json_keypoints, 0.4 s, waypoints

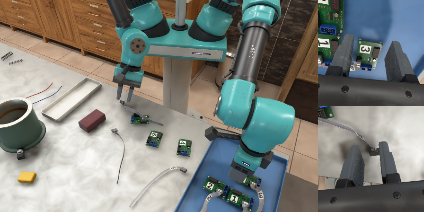R 568 -137 838, 36 -20 -91, 8 -97 25, 25. L 806 241 843, -2 -10 -99, -93 36 -1, 48. Camera 1184 95 1395, -72 -13 -68, -16 99 -1
{"right": {"points": [524.8, -112.5, 947.0, 566.6, -114.8, 832.3, 570.3, -158.3, 843.4]}, "left": {"points": [808.7, 253.0, 962.1, 774.0, 253.3, 842.3, 837.5, 229.0, 843.2]}}

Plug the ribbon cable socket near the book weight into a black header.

{"right": {"points": [533.9, -117.5, 938.1, 577.7, -121.5, 824.5, 581.6, -161.1, 834.9]}, "left": {"points": [808.7, 252.9, 961.8, 774.0, 253.2, 842.1, 837.5, 228.9, 842.9]}}
